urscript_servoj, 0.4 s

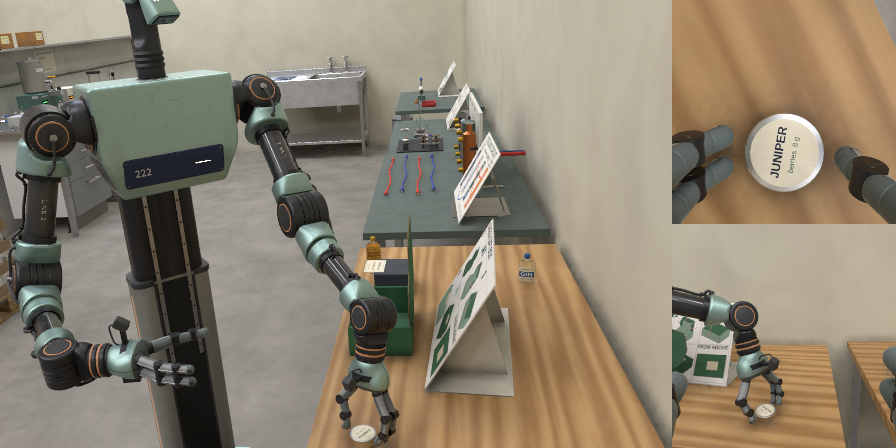R joints -5 16 91 109 -60 -5, 503 -132 1042, 50 87 0, 87 -50 0, 126, tips 0 -75 146, 12 74 147, -12 74 147. L joints 37 -3 33 11 -65 18, 596 154 805, 8 -22 -97, -94 -35 0, 68, tips 0 43 145, 12 -42 147, -12 -42 146. Torso joints 857. Base. Camera 1491 -396 1599, -82 48 -32, 53 85 -7
servoj([-0.0926, 0.2827, 1.5859, 1.8969, -1.0448, -0.0917]) # right
rq_move(0) # right
set_thumb([0.000, -0.075, 0.146]) # right
set_index([0.012, 0.074, 0.147]) # right
set_middle([-0.012, 0.074, 0.147]) # right
servoj([0.6522, -0.0520, 0.5680, 0.1998, -1.1328, 0.3142]) # left
rq_move(118) # left
set_thumb([0.000, 0.043, 0.145]) # left
set_index([0.012, -0.042, 0.147]) # left
set_middle([-0.012, -0.042, 0.146]) # left
set_torso([0.857])
set_base([0.000, 0.000, 0.0000])

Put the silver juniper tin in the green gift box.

servoj([0.6833, -0.0542, 0.4923, 0.2029, -1.0862, 0.3074]) # left
set_middle([-0.012, -0.042, 0.147]) # left
set_base([0.000, 0.000, -0.0001])
